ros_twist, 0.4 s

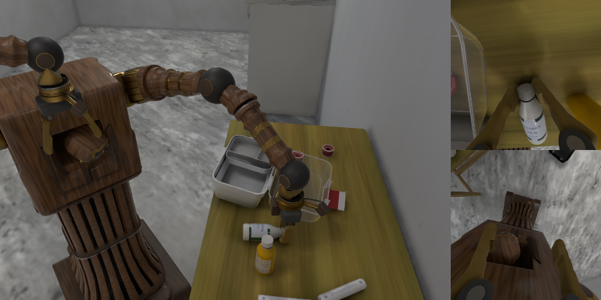R 232 -25 287, 0 -1 -100, 0 -100 1, 100. L 605 350 24, 0 0 -100, 81 -59 0, 24. Camera 972 -125 758, -63 47 -61, 60 80 -1

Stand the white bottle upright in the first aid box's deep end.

right_twist: {linear: {x: 0.000, y: 0.000, z: 0.000}, angular: {x: 0.00, y: 0.00, z: 0.00}}
right_gripper: {position: 0.100}
left_twist: {linear: {x: -0.001, y: 0.001, z: 0.110}, angular: {x: 0.22, y: -0.01, z: 0.11}}
left_gripper: {position: 0.000}
